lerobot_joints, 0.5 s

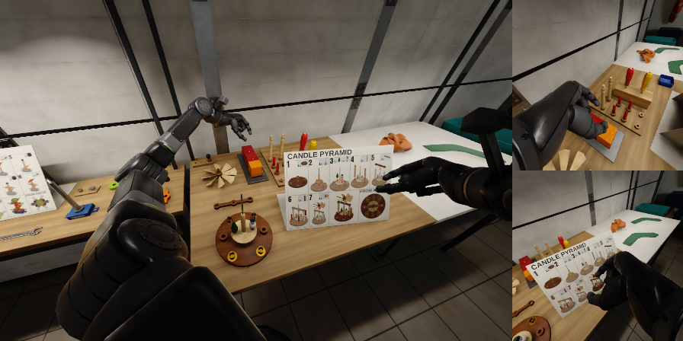R joints 73 22 -50 114 52 -85 89, 462 48 334, 0 64 -77, 100 -1 0, 21, tips 15 21 124, 15 72 126, 6 44 75, -10 40 66, -21 39 59. L joints 35 70 -8 68 94 -62 9, 520 569 240, 28 -52 -81, -93 -35 -10, 22, tips 15 -22 124, 15 -73 125, 6 -44 74, -10 -40 66, -21 -39 59. Torso joints 340. Base. Head 44 39. Camera 60 63 602, 55 54 -64, 70 -72 -1
{"right_j1.pos": 72.6, "right_j2.pos": 22.1, "right_j3.pos": -50.1, "right_j4.pos": 113.8, "right_j5.pos": 52.4, "right_j6.pos": -84.6, "right_j7.pos": 88.8, "right_grip.pos": 22, "right_thumb_x.pos": 15.0, "right_thumb_y.pos": 21.1, "right_thumb_z.pos": 124.2, "right_index_x.pos": 15.5, "right_index_y.pos": 71.5, "right_index_z.pos": 125.7, "right_middle_x.pos": 6.3, "right_middle_y.pos": 43.5, "right_middle_z.pos": 74.6, "right_ring_x.pos": -9.7, "right_ring_y.pos": 40.1, "right_ring_z.pos": 66.5, "right_little_x.pos": -21.4, "right_little_y.pos": 39.2, "right_little_z.pos": 59.2, "left_j1.pos": 35.0, "left_j2.pos": 70.1, "left_j3.pos": -8.4, "left_j4.pos": 67.6, "left_j5.pos": 93.9, "left_j6.pos": -62.1, "left_j7.pos": 8.9, "left_grip.pos": 22, "left_thumb_x.pos": 14.7, "left_thumb_y.pos": -21.7, "left_thumb_z.pos": 124.4, "left_index_x.pos": 15.2, "left_index_y.pos": -72.7, "left_index_z.pos": 125.3, "left_middle_x.pos": 6.4, "left_middle_y.pos": -43.7, "left_middle_z.pos": 74.2, "left_ring_x.pos": -10.1, "left_ring_y.pos": -39.8, "left_ring_z.pos": 65.6, "left_little_x.pos": -21.3, "left_little_y.pos": -38.8, "left_little_z.pos": 59.4, "t1.pos": 339.7, "forward.pos": 0.0, "left.pos": 0.0, "turn_left.pos": 0.0, "pan.pos": 44.0, "tilt.pos": 39.0}

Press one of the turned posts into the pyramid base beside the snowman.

{"right_j1.pos": 72.6, "right_j2.pos": 22.1, "right_j3.pos": -50.1, "right_j4.pos": 113.8, "right_j5.pos": 52.4, "right_j6.pos": -84.6, "right_j7.pos": 88.8, "right_grip.pos": 23, "right_thumb_x.pos": 14.9, "right_thumb_y.pos": 21.2, "right_thumb_z.pos": 124.2, "right_index_x.pos": 15.3, "right_index_y.pos": 71.7, "right_index_z.pos": 125.7, "right_middle_x.pos": 6.3, "right_middle_y.pos": 43.8, "right_middle_z.pos": 74.4, "right_ring_x.pos": -9.5, "right_ring_y.pos": 40.3, "right_ring_z.pos": 66.1, "right_little_x.pos": -21.2, "right_little_y.pos": 39.2, "right_little_z.pos": 59.1, "left_j1.pos": 45.0, "left_j2.pos": 60.3, "left_j3.pos": -18.4, "left_j4.pos": 60.6, "left_j5.pos": 70.7, "left_j6.pos": -50.2, "left_j7.pos": 34.5, "left_grip.pos": 23, "left_thumb_x.pos": 14.8, "left_thumb_y.pos": -21.4, "left_thumb_z.pos": 124.4, "left_index_x.pos": 15.2, "left_index_y.pos": -72.5, "left_index_z.pos": 125.3, "left_middle_x.pos": 6.3, "left_middle_y.pos": -43.8, "left_middle_z.pos": 73.6, "left_ring_x.pos": -10.1, "left_ring_y.pos": -39.9, "left_ring_z.pos": 65.4, "left_little_x.pos": -21.0, "left_little_y.pos": -38.8, "left_little_z.pos": 59.4, "t1.pos": 339.7, "forward.pos": 0.0, "left.pos": 0.0, "turn_left.pos": 0.0, "pan.pos": 44.0, "tilt.pos": 39.0}
